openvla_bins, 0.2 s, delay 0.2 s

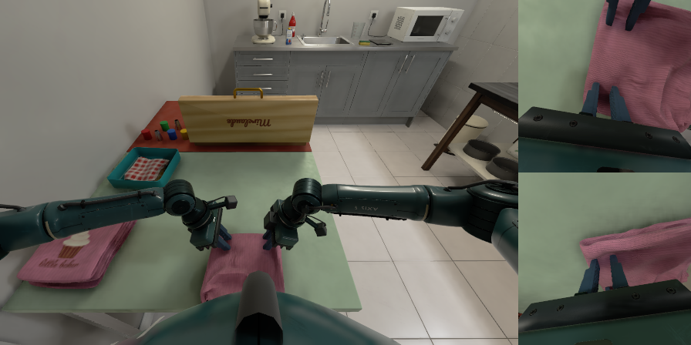R 23 191 557, -37 68 63, 0 68 -73, 20. L -92 193 559, 37 67 64, 0 69 -73, 20. Base. Head 0 43. Camera 1348, 0 -73 -68

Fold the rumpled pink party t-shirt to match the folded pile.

128 133 122 128 128 128 46 128 134 122 128 128 128 45 128 128 128 128 128
